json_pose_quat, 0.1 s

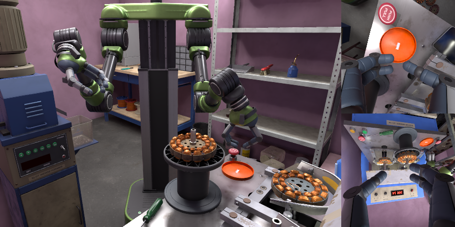R 699 -171 315, 39 69 -61, -87 49 0, 44, tips 0 -31 146, 12 30 147, -12 30 146. L 680 296 97, 1 0 -100, 42 91 0, 15, tips 0 17 130, 12 -15 130, -12 -15 130. Camera 1413 36 480, -94 3 -33, 3 100 0
{"right": {"position": [0.699, -0.171, 0.315], "rotation": [0.381, -0.451, 0.776, 0.222], "gripper": 0.044, "thumb": [0.000, -0.031, 0.146], "index": [0.012, 0.030, 0.147], "middle": [-0.012, 0.030, 0.146]}, "left": {"position": [0.680, 0.296, 0.097], "rotation": [0.003, 0.216, 0.976, 0.000], "gripper": 0.015, "thumb": [0.000, 0.017, 0.130], "index": [0.012, -0.015, 0.130], "middle": [-0.012, -0.015, 0.130]}}

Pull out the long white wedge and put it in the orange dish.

{"right": {"position": [0.699, -0.171, 0.316], "thumb": [0.000, -0.031, 0.145], "index": [0.012, 0.031, 0.146], "middle": [-0.012, 0.030, 0.147]}, "left": {"position": [0.660, 0.312, 0.141], "rotation": [0.002, 0.215, 0.977, -0.001]}}
